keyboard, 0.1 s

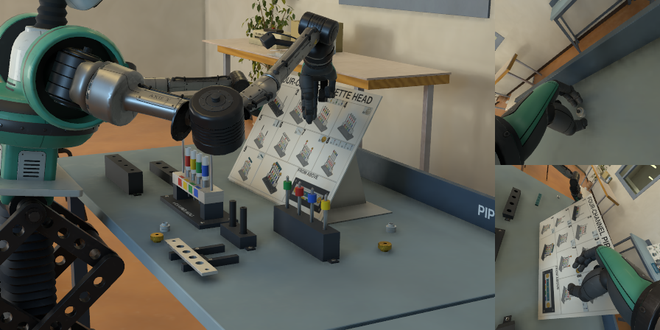R 134 329 1748, 0 100 1, 8 -1 100, 33, tips 15 23 124, 24 71 125, 6 71 125, -10 40 66, -22 39 60. L 72 529 2307, 1 100 0, -81 1 -58, 33, tips 15 -23 125, 24 -71 126, 6 -71 126, -10 -40 66, -21 -39 59. Base. Camera 548, 0 24 97, 100 0 0

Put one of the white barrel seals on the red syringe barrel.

L> x2 thumb 0 -3 0 index 0 2 0 middle 0 2 0
